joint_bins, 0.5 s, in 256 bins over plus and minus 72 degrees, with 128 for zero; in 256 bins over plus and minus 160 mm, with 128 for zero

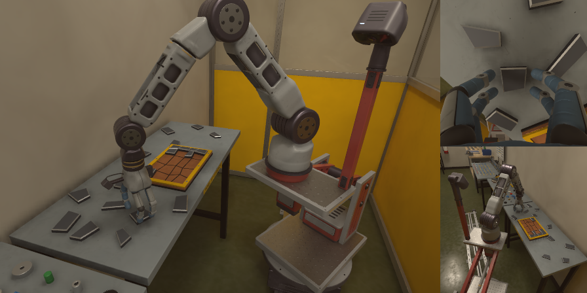R joints 16 37 106 0 37 72, 827 -151 33, 1 -1 -100, 4 -100 1, 60, tips 18 -38 146, 18 38 146, -18 38 146, -18 -38 147. Torso joints 361. Base. Camera 1051 476 546, -59 -68 -43, -76 65 2

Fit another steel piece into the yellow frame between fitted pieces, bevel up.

128 131 129 129 125 127 122 128 128 128 128 128 128 128 128 128 128 128 128 128 128 128 128
